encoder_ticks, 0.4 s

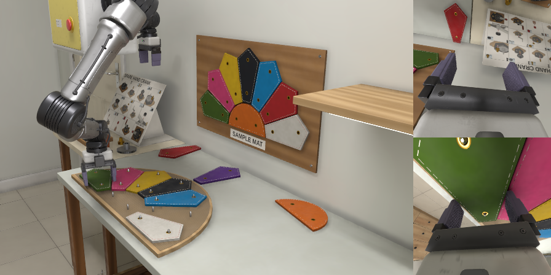R joints -44 8 -47 106 -30 -74 155, -30 -40 35, -1 -7 -100, 97 -23 1, 85. L joints 60 63 -71 137 75 -94 72, 346 254 378, 0 0 -100, 0 100 0, 94. Torso joints 567. Base. Camera -551 -1387 639, 56 77 -31, 81 -59 0
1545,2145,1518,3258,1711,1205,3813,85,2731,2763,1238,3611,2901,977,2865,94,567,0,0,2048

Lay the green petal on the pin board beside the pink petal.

1545,2145,1518,3258,1711,1205,3813,94,2731,2763,1238,3611,2901,977,2865,94,567,0,0,2048
